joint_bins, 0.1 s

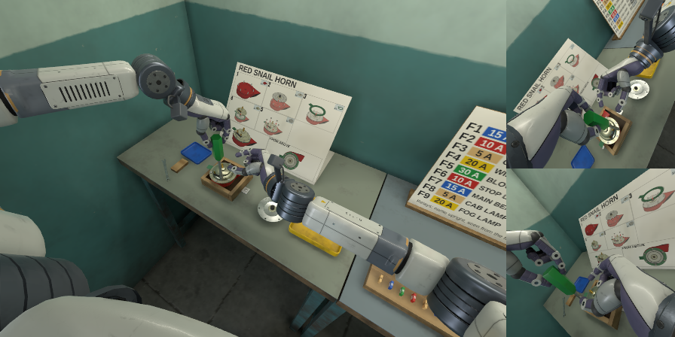R joints 54 6 -85 85 -8 -26 145, 523 263 165, -4 95 -31, 100 5 0, 23, tips 15 20 124, 16 73 126, 6 43 74, -10 40 66, -21 39 60. L joints 109 75 -114 110 98 -46 -9, 518 314 225, -1 0 -100, -77 64 1, 12, tips 16 -27 124, 15 -63 125, 6 -45 63, -10 -42 56, -22 -41 51. Torso joints 775. Base. Head 24 48. Camera 122 32 645, 61 27 -74, 41 -91 0

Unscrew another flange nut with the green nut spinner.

128 127 128 128 128 128 128 61 128 128 128 128 128 128 128 128 128 128 128 128 128 128 128 121 124 135 115 154 114 80 0 128 128 128 128 128 128 128 128 128 128 128 128 128 128 128 128 128 128 128 128 128
